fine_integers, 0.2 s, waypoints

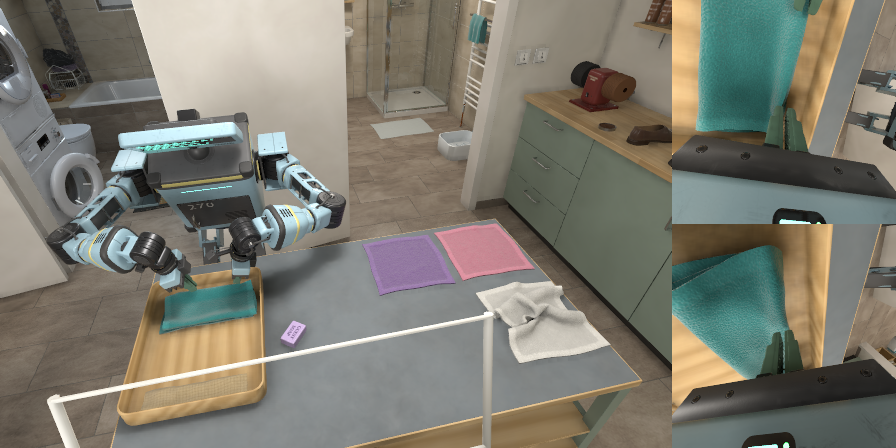R 497 -51 69, -20 28 -94, -98 -2 20, 5. L 491 83 69, -19 -29 -94, -98 -1 21, 5. Base. Camera 1398 269 910, -79 12 -60, 18 98 -4
49668,-5081,6895,-21368,21585,5336,460,49131,8347,6865,20177,-19277,847,480,0,0,0

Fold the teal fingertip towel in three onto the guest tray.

49537,-4569,6704,-21403,21478,4900,730,48931,8325,6710,20259,-19497,986,740,-6,1,0
